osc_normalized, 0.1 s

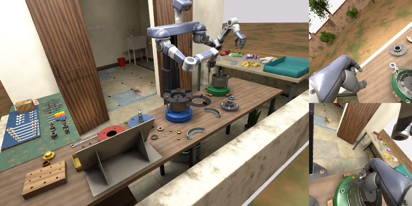R 227 205 227, -5 4 -100, -72 70 6, 0, tips 16 36 124, 16 57 125, 7 45 63, -10 43 56, -22 42 50. L 369 411 423, 0 0 -100, -100 9 0, 16, tips 15 -25 124, 15 -68 126, 6 -44 75, -10 -40 66, -22 -39 60. Base. Camera 1327 -1064 782, -77 44 -47, 54 84 -9

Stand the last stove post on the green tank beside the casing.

[0.030, -0.018, -0.020, -0.014, 0.005, 0.000, 1.00, 0.000, 0.000, 0.000, 0.000, 0.000, 0.000, 0.000, 0.000, 0.000, 0.000, 0.000, 0.000, 0.000, 0.000, 0.000, 0.000, 0.000, 0.000, 0.000, 0.000, 0.000, 0.67, 0.000, 0.000, 0.000, 0.000, 0.000, 0.000, 0.000, 0.000, 0.000, 0.000, 0.000, 0.000, 0.000, 0.000, 0.000, 0.000, 0.000, 0.000]
